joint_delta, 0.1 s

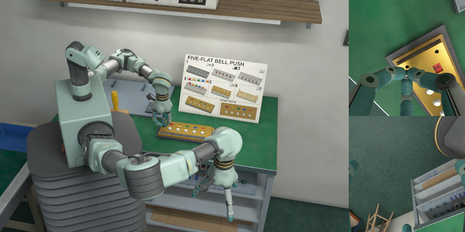R joints -17 118 19 109 -95 98 86, 383 -438 276, 0 0 -100, 0 100 0, 142, tips 0 -82 147, 71 41 147, -71 41 147. L joints 70 55 -80 127 -139 112 94, 386 247 67, 0 0 -100, 50 87 0, 4, tips 0 9 146, 9 -5 146, -9 -5 146. Torso joints 354. Base. Camera -16 -1226 1254, 24 76 -60, 95 -30 0

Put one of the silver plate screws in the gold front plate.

L497498500500498498503496t500494497i492505495m507504496 B500500500
